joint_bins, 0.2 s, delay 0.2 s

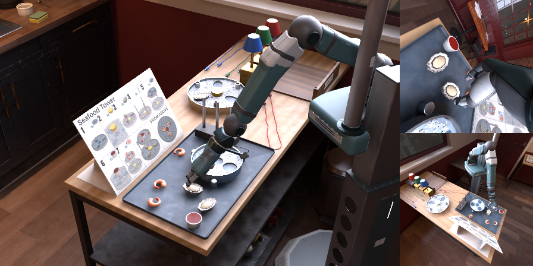R joints -85 52 98 -12 -35, 122 629 925, 36 15 -92, -38 92 0, 35, tips 15 12 125, 15 81 125, 6 44 74. Torso joints 744. Base. Camera -990 1106 2016, 73 -33 -60, -41 -91 -1

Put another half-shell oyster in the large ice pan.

130 139 121 124 127 93 128 128 128 128 128 128 128 128 128 128 128 128 128
